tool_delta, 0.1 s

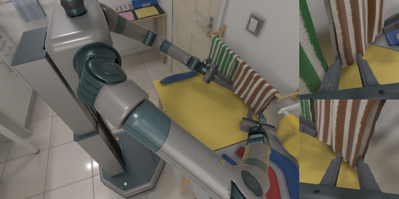R 473 743 491, 40 31 86, 91 0 -42, 35. L 417 750 685, 81 32 -50, -52 0 -85, 36. Base. Camera 1641, -7 77 63, 100 9 0

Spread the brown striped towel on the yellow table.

R500499509 L500500509500500500500 B500500500
